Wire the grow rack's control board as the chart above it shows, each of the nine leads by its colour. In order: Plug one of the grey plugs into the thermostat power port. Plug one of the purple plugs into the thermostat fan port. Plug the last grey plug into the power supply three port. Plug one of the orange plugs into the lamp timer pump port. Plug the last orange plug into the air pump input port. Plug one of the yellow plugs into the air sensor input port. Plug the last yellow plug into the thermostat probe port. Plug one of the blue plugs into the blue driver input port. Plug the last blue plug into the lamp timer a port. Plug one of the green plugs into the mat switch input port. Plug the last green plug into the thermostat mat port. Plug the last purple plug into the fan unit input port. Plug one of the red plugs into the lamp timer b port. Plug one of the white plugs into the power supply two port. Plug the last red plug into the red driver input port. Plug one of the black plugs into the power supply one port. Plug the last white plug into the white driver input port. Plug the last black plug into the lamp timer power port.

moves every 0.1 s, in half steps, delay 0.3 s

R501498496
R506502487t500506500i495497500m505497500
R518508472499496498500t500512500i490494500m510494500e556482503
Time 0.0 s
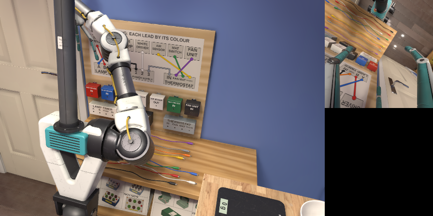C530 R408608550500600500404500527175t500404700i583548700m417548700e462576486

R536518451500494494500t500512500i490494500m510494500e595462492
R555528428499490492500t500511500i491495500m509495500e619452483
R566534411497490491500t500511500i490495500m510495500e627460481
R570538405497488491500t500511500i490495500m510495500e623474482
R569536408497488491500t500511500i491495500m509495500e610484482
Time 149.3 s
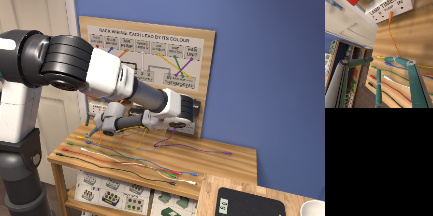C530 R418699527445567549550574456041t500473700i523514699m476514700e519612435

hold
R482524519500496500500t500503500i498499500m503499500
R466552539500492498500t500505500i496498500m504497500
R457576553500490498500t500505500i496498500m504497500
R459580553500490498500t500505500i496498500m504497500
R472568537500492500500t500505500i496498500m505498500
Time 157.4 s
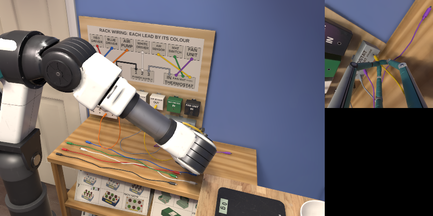C530 R544702526517556581489583446000t500499697i505503700m496504701e527616389

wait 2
R495494497
R494492491
R494492491502500500500
R494494493504498499500
hold
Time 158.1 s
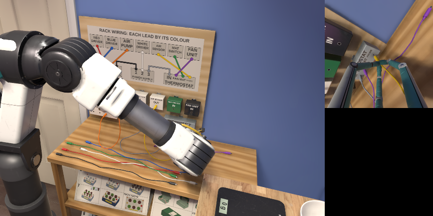C530 R544702526518555581489583446000t500499697i505503700m496504701e527617388

R498498499504498499500
R499494506
R497496507
R500492508
R499496506
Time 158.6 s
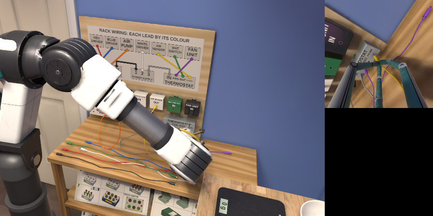C530 R544701525517554583489584448000t500499697i505503700m496503701e524620385

R499494504
hold
hold
hold
hold
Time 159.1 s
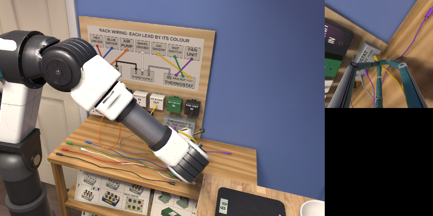C530 R544701526517553583489585448000t500499697i505503700m496504701e523621386

hold
R499494506
R501494512
R502492516
R502492518
R505490519
R505490521
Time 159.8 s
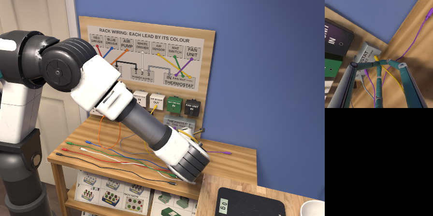C530 R544701527517553583489585448000t500499697i505503700m496504701e523621387

R507490523
R508490525
R507490523
Rt500524488i461476476
R504488516t500521490i465478479m535477479
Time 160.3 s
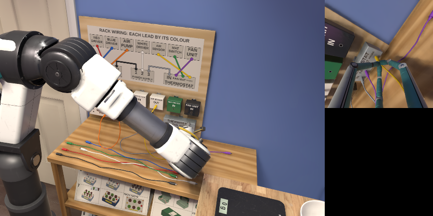C530 R545701529516554583489584447000t500501697i505505700m496505701e524620390

Rt500516493i472481484m529480484
Rt500511497i478485489m522484489
Rt500508498i482487491m518486491
R501490512t500500499i490492494m510491494
R500490508t500485501i506501498m494500498
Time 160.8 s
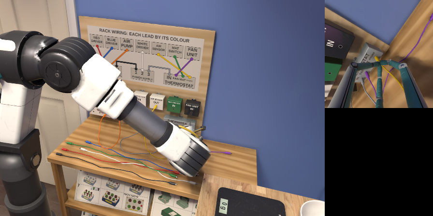C530 R545701530516554583489584447000t500501697i505505701m496506701e525620391

R499490502t500475502i517507499m483506499
R497490495t500477502i519509500m481508500
R491490478i513507501m486508501
R486482468t500496500m495503500
R484472459
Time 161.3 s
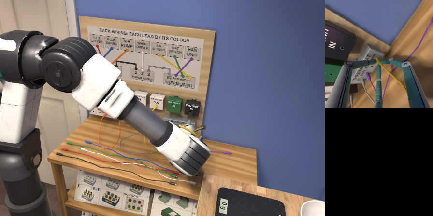C530 R546700531517553583489585448023t500481699i515509699m485509699e525620391

R480462449
R478446433e531442439
R472436424500502500500e534428436
R467450430499516502500e531432456
R466472442499532502500e520458481
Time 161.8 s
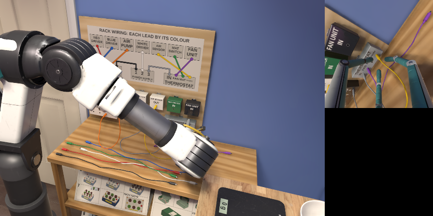C530 R544696522517553583489585448041t500473700i523513700m476514700e528615384

R463496447495548505500e503492497
R463504445495556505500
R459504440493562506500
R459504438493562506500
R459504440493564506500
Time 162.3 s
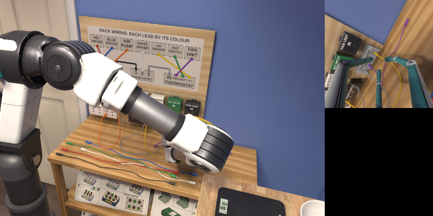C530 R539689509528554579480584449041t500473700i523513700m476514700e534603377

R462504441493564506500
R462504443493564506500
R462504443493564506500
R464504445493564506500
R465504447493564506500
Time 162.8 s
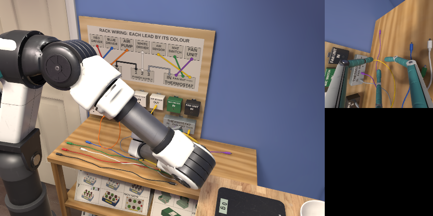C530 R532690493559561553452579463041t500473700i523513700m476514700e525617377

R470504450493560504500
R478510458495552503500
R498526474495538503500
R517540492499524502500
R525540502498512500500
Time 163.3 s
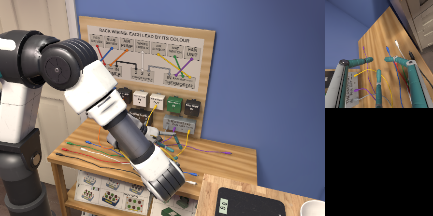C530 R527692480572565522437576484041t500473700i523513700m476514700e508635382

R521530503
R511514504
hold
hold
hold
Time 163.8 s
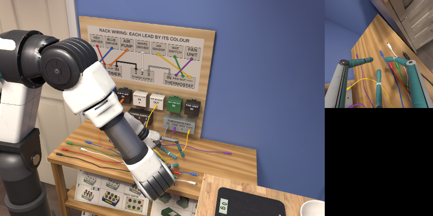C530 R530700477574567506433574494041t500473700i523513700m476514700e502640387

R523526501t500503500i497499500m503498500
R546554502502500500500t500505500i495497500m504497500
R564576501t500505500m504497500
R560580502t500505500i495497500m504498500
R542568503t500505500i495497500m505498500
R523552501t500505500i495497500m505498500
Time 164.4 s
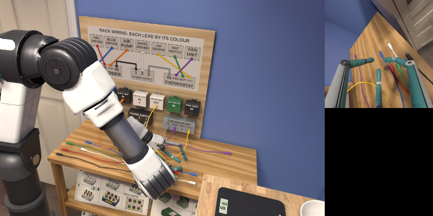C530 R535706477574567506434575494033t500477700i520512700m479512700e502640387

R506530501t500505500i495497500m504497500
Rt500505500i495497500m504497500
R498504499t500505500i495498500m504499500
R500502498t500505500i495499500m504500500
Rt500505500i495499500m504500501
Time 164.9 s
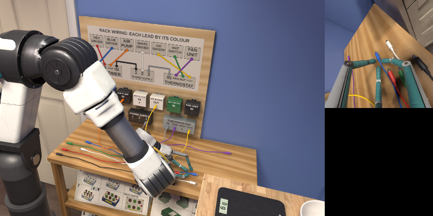C530 R542719478574567507434575494016t500485700i513505699m486506699e502640389

Rt500505500i496499500m504500501
Rt500505500i496499501m504500501
Rt500505500i495499500m505500500
R499496496t500501500i494499500m506499500
R499494496t500500499i493498499
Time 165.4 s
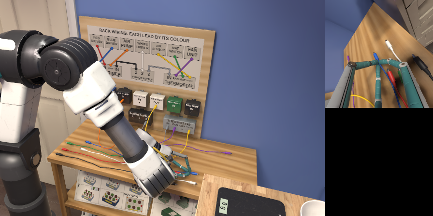C530 R542719478574567507434575494003t500492700i507502699m491502699e502640389

R498486499m507498499
R496478499i493497499m508498499
R494464499
R491454496t500502500i494498498m506499498
R489448498t500509497i486494493m514494494
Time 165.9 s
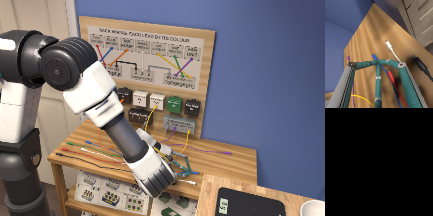C530 R542718478574567507433574494001t500492700i506502701m493502701e502640389

R489450496t500515494i478489489m521490489
R491464498t500518492i474487486m526488487
R495480497500500500500i474487487
hold
R498496499t500515494
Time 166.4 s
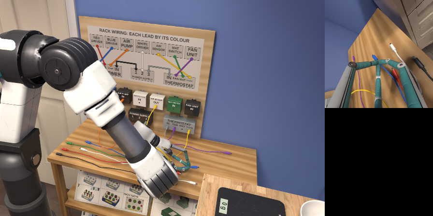C530 R541710478574567507433574494000t500494699i505501701m494501701e504638387

hold
R494494501t500518492i471484484m528485485
R485476508500496500500t500527488i461479476m538480477
R473454517500490498500t500528487i459478475m539479476
R455422527501484498500m540479476
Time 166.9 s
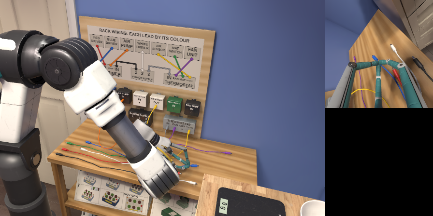C530 R541708478574567507433574494000t500495698i505501701m495501700e505638387

R439398537501480498500i459477474
R430382543501476498500
R424378544501474498500
R417384548501474498500
R407394551501472498500
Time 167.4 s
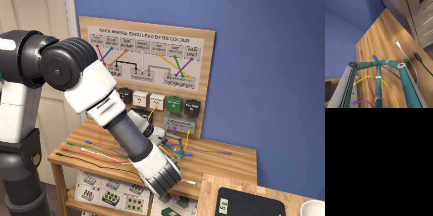C530 R532694484573566515435575488000t500497697i504502701m495502700e506637387

R393414554501468498500
R381432554501466498500
R371456553503464497500
R364476552503464497500m540478475
R362492553503464495500
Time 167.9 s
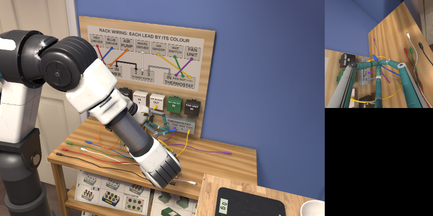C530 R512671496569565531440576475000t500497697i504502701m495502700e506637395

R362498553501464498500
R362502553501462498500
R362502551501462498500
R362504551503462497500
R362502551503462497500
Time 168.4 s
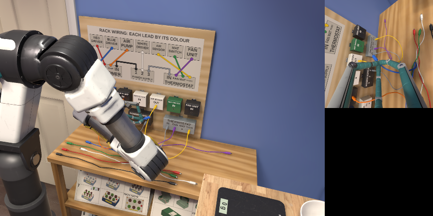C530 R485667507561563548450578462000t500497697i504502701m495501700e497642406

R362502553504462499500
R365502554502462500500
R374504567501464498500
R385510580501464498500
R412514599501468498500
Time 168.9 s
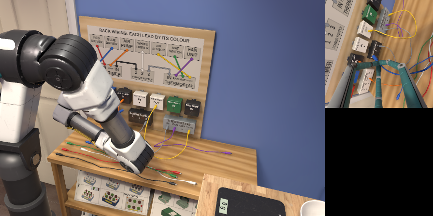C530 R451668521545561566465580451000t500498697i503503701m495502700e486645417

R441516608502472500500
R469516606502478500500
R489516593502484501500
R500512572500490502500
R502508551500492502500
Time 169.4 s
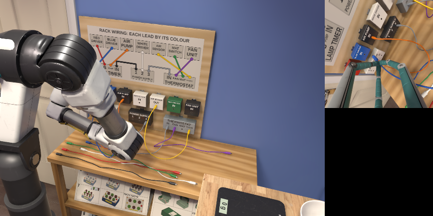C530 R429671542529559575479581445000t500498697i503503701m495502700e477644431

R501504529
hold
hold
hold
hold
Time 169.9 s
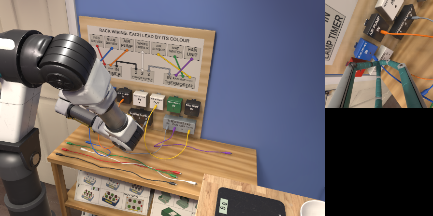C530 R429674555524559577483581444000t500498697i503503701m495502700e477640439

hold
hold
R497500497
hold
hold
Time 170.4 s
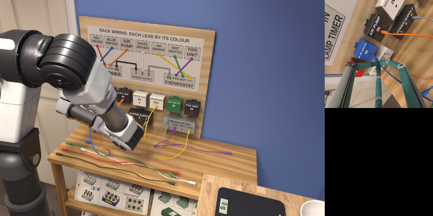C530 R429674556524559577483581444000t500498697i503503701m495502700e477640439

hold
R503494505496496501500
R508490515490492502500
R509486522490492502500
R507490523492494502500
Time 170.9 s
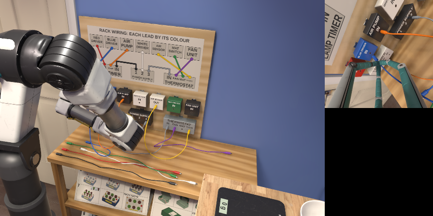C530 R429674555524559577483581444000t500498697i503503701m495502700e477640438

R505492519
R503496514498498500500
hold
hold
hold
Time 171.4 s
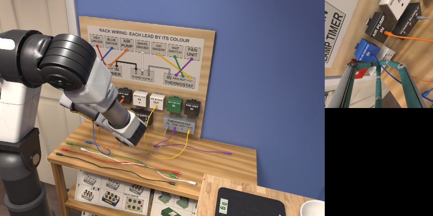C530 R430673560519564575484577438000t500498697i503503701m495502700e479638442

hold
hold
R501494506
R505492511
R506492515
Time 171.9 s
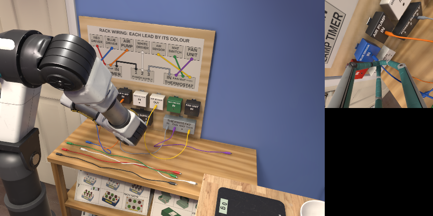C530 R430673560519564575484577438000t500498697i503503701m495502700e479637442

R506492517
R506492517
R507492519i461475475m539477476
R509494521t500519491i466478479m534480480
R510496524t500514494i473481484m527484485
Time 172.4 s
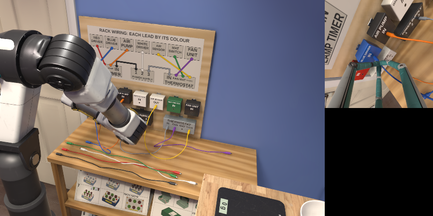C530 R431672562519564574484577438000t500499697i503504701m495503700e479637443

Rt500509497i478485489m522487490
Rt500504500i485488493m515490494
Rt500502500i488489494m512491495
hold
Rt500503499
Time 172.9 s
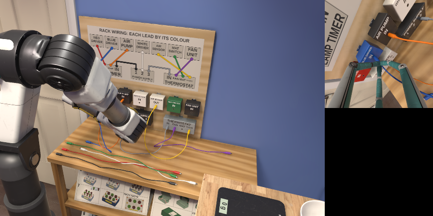C530 R431672563518565574484576437000t500499697i503506701m495505700e479636444

hold
hold
hold
hold
hold
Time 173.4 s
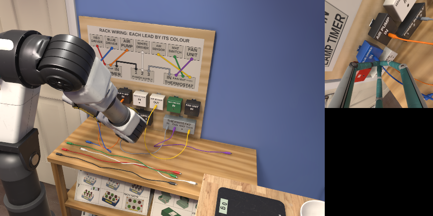C530 R432672564518565574484576437000t500498698i503507701m494505701e479636445

hold
hold
R504496509t500502499i489488495m512491495
R503496505t500494500i498494497m503496497
R502496500t500482502i512502499m490504499
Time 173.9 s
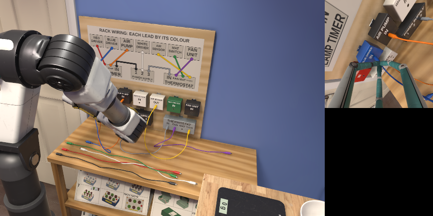C530 R432672564518565574484576437000t500498698i503507701m494505701e479636445

R499494494t500477502i520506499m483508499
R494490483t500482501i520507500m482510500
R489484470i511506500m490506500
R486474456i503502500m497502500
R481464445
R476450432
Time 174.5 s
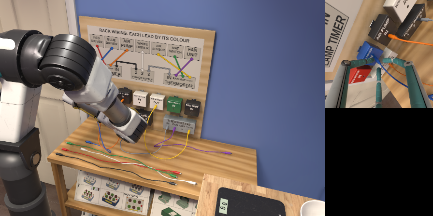C530 R432671563519564575484577438035t500475700i521512700m480512700e480636444

R472440424500498498500e503512477
R472458435498486499500
R473486453498470499500
R472510468498456499500
R468520468498446499500
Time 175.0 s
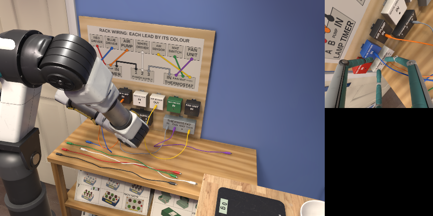C530 R428663551518564575485577438041t500473699i524514700m476514700e481638440

R466522467498442500500
R464522469498440500500
R464522469498440500500
R463524474498440500500
R464538480498438500500
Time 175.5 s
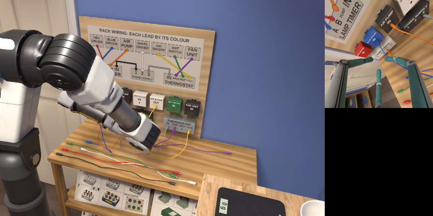C530 R420664542495565576506576435041t500473699i524514700m476514700e493636433

R468556487498438500500
R475584500496440501500e540454521
R481606508496442501500e525454537
R490612511498450500500e517448554
R500602508500460500500e515438564
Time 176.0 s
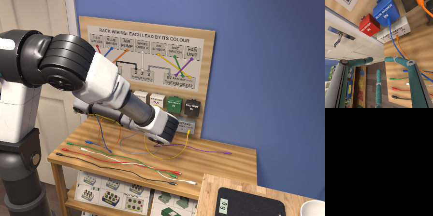C530 R411672536463566565535575444041t500473699i524514700m477514700e508626432

R514580497500476500500e514448550
R520558489498486500500e513464528
R517534484e511480510
R510516489e507486504
R503506495500500498500e505490503
